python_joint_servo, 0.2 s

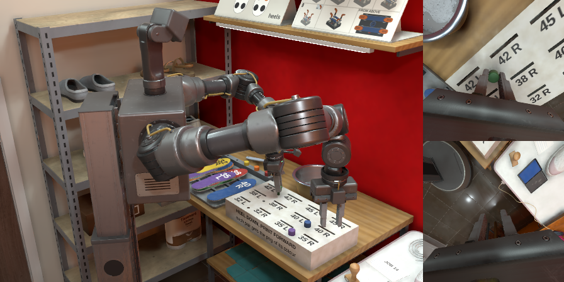R joints 119 36 -122 110 -68 17 -109, 504 -280 1025, 0 0 -100, 100 0 0, 32. L joints 83 39 -104 113 -70 -18 -40, 478 246 849, 13 -5 -99, -36 -93 0, 22. Torso joints 754. Base. Camera 121 -1336 1722, 6 92 -39, 100 -8 -4
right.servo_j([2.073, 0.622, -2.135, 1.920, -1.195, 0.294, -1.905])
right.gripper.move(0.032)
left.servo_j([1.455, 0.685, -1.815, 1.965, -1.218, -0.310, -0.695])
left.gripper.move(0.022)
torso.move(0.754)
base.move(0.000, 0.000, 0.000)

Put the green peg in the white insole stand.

right.servo_j([2.072, 0.621, -2.135, 1.919, -1.195, 0.294, -1.905])
left.servo_j([1.442, 0.684, -1.817, 1.957, -1.208, -0.319, -0.704])
left.gripper.move(0.014)
